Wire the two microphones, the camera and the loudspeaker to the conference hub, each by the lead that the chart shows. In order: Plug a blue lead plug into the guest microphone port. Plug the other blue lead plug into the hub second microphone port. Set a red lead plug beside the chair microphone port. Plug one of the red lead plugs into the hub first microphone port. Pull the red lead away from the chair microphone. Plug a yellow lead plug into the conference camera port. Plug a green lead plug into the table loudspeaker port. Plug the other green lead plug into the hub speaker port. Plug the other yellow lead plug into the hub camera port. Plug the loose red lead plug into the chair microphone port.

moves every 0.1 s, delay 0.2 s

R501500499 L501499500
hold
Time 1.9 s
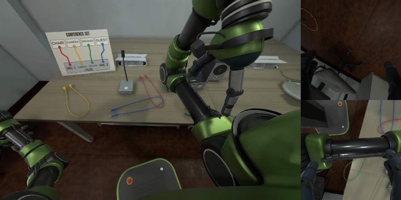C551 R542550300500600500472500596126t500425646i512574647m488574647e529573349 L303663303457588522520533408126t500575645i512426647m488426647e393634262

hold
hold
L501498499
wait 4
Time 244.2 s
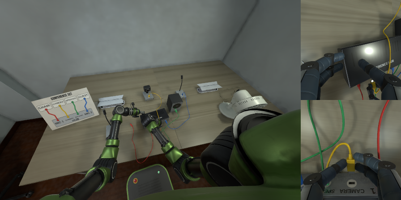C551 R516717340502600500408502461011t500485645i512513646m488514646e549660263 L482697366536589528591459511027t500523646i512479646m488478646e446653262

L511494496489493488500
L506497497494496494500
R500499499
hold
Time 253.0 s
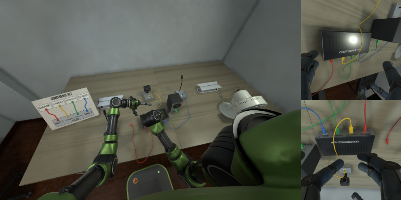C551 R514671345489591540407505464026t500478645i512521647m488521647e554660257 L488673364548586518582448524116t500568646i512435647m488434647e446652266

R516499503503501499500 L492520498519523522500t500489500i500511500m500510500
R519498503503501499500 L489524498522527525500t500489500i500511500m500511500
R521498504503501499500 L487525498524529527500t500488500i500512499m500511500
R522498503504502499500 L485524499525530528500t500488496i500512495m500511498
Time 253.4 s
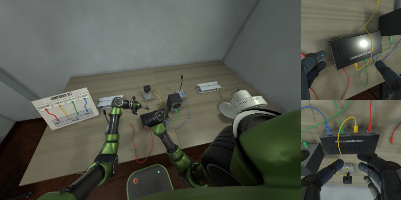C551 R520671346490590543406507465026t500478645i512521647m488521647e556660254 L484680364532591527595469491089t500554646i512448647m488447647e447651266

R522498504503503499500 L483523499524531528500t500488491i500512490m500511493
R522497503503504499500 L482522499523531528500t500487485i500513486m500512487
R523497503502505499500 L480521498521532529500t500488488i500511489m500512486
R523497503502506499500 L480520498520533529500t500489493i500510494m500511491
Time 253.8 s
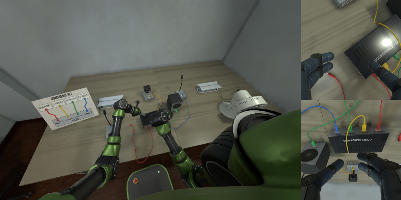C551 R527670348493588546406509468026t500478645i512521647m488521647e557659251 L478688365515588546587510453057t500538637i512465637m488462640e448653263

R524497503502506499500 L480520497517534529500t500490497i500509498m500510496
R524497503501507500500 L480521497514535529500i500506499m500509499
R524497503501508500500 L481523496510536529500t500495499i500505499m500506499
R524497503501509500500 L481524496506537529500i500502499m500502499
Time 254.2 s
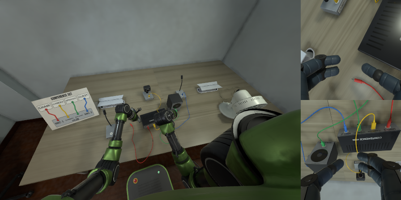C551 R536669349497587549404510476026t500478645i512521647m488521647e557659249 L471696365507579561551549429032t500525630i512476631m488475631e449655258

R524497503500510500500 L482526495500538528500t500494497i500505498m500504498
R524497502500511501500 L483527494495538527500t500498499i500501499m500502499
R524497502499511502500 L485528493490538525500t500501501i500500501m500501501
R524496502499512502500 L486527492485538522500
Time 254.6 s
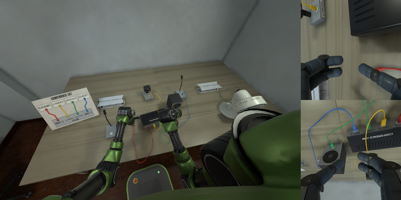C551 R545668351502587549401509487026t500478645i512521647m488521647e556659249 L464706364509580559495560420023t500520628i512480629m488479630e450654259

R524496502499512502500 L487524491478536519500
R522496501499512502500 L488520489474534517500
R520497501499511502500 L490514489473529514500
R517497501499510502500 L492508488474524511500
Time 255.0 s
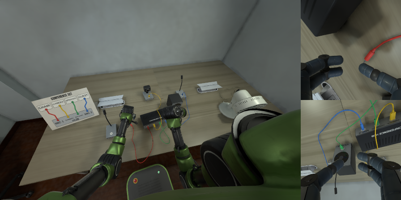C551 R554667351506588547400506502026t500478645i512521647m488521647e554659252 L459715360509593534445534423027t500522630i512479631m488479631e452650269

R513497500499508501500 L495502490479517507500
R508498499499506501500 L497499492485511504500
L498499495491505502500
hold
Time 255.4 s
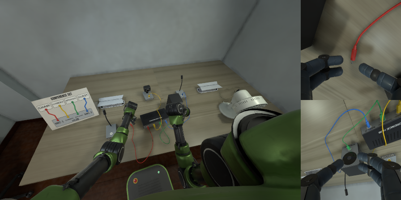C551 R559667352509589545401504512026t500478645i512521647m488521647e553660255 L457718356504600506425507434027t500523630i512479631m488479631e454643280

hold
hold
R500499499 L501506499501500500500
L501513499501501500500
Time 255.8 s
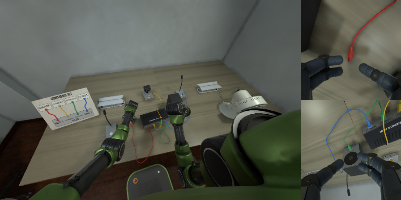C551 R559667352509589545401504513026t500478645i512521647m488521647e553660255 L456718355503600502424504435027t500523630i512479631m488479631e455641282

L501520499
L501524499501501500500
L501523499
L500519499
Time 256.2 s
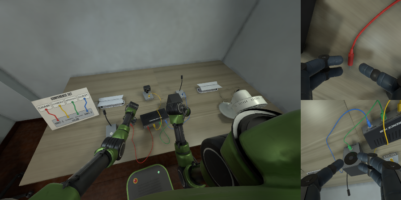C551 R559666352509589545401504513026t500478645i512521647m488521647e553660255 L457724355503600503424504436027t500523630i512479631m488479631e455640284

L500514499
L500509499
L500506499
Lt500497502i500504500m500505500
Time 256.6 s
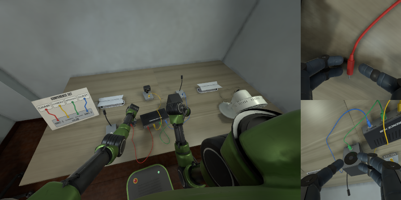C551 R559666352509589545401504513026t500478645i512521647m488521647e553660256 L457729356503600503424504436026t500522628i512479631m488479631e456638288

Lt500497502i500505500
Li500505500m500506500
Lt500498502i500505500m500506500
Lt500498502i500505500m500505500
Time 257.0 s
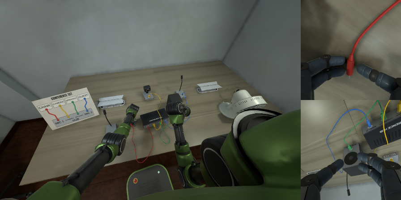C551 R559667352509589545401504513026t500478645i512521647m488521647e553660256 L457729356503600503424504436017t500518627i512483631m488484631e456637288

Lt500498502i500505500m500505500
Lt500498502i500505500m500505500
Lt500500502i500505500m500502500
Lt500502502i500501500
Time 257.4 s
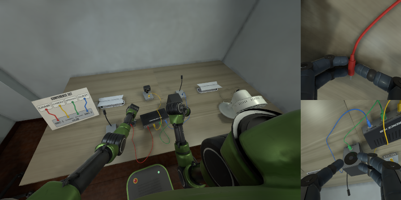C551 R559667352509589545401504513026t500478645i512521647m488521647e553660256 L457729356503600504424504436009t500514627i512488631m488489631e456637288

L500505497500500500500t500499500i500502498m500503498
Lt500496498i500503497m500505497
Lt500495498i500504497
Li500504498
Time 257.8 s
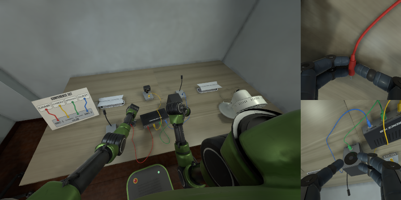C551 R559667352509589545401504513026t500478645i512521647m488521647e553660256 L457730356503600504424504436007t500514626i512489630m488490630e456637288

hold
L500503498
L500502498
L500499498
L500494497
L500487497
L499476498
